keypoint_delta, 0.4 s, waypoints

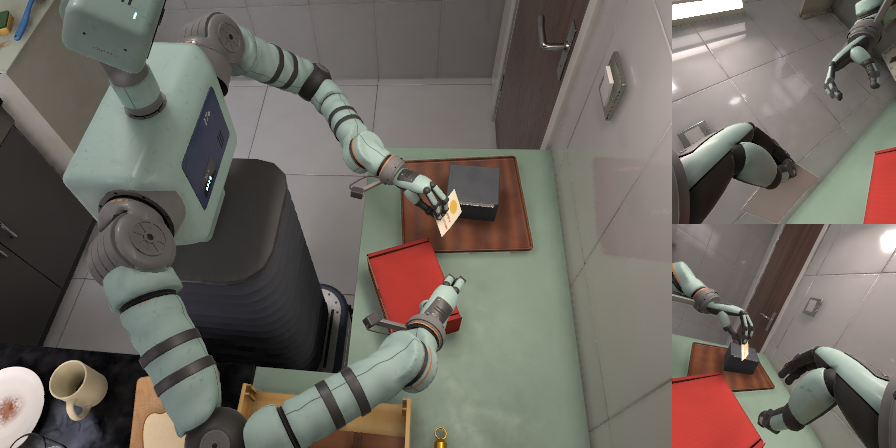R 83 861 385, 4 86 51, 72 -38 58, 46, tips 13 10 105, 18 69 105, 4 69 105. L 100 885 573, 48 73 -50, -66 67 34, 0, tips 12 -37 103, 16 -44 105, 3 -46 104. Base. Camera 1873, -10 84 54, 99 12 0

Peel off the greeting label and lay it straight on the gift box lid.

R500500500503498503497502497t500499499i500500500m499501500 L470521465475482459469479455t504481491i501516492m500506497 B500500500
